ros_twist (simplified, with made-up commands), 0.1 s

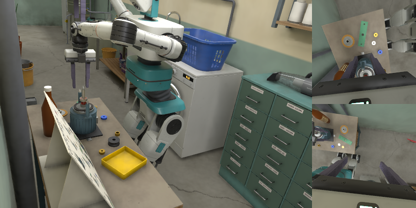R 340 -278 1205, 0 0 -100, 0 -100 0, 128. L 418 41 950, 0 0 -100, -100 8 0, 48. Base. Camera 699 1192 1432, -47 -77 -43, -87 48 11

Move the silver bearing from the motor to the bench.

right_twist: {linear: {x: 0.000, y: 0.000, z: 0.000}, angular: {x: 0.00, y: 0.00, z: 0.00}}
right_gripper: {position: 0.128}
left_twist: {linear: {x: 0.024, y: 0.159, z: 0.160}, angular: {x: 0.01, y: 0.06, z: 0.50}}
left_gripper: {position: 0.048}
cmd_vel: {linear: {x: 0.000, y: 0.000}, angular: {z: 0.00}}
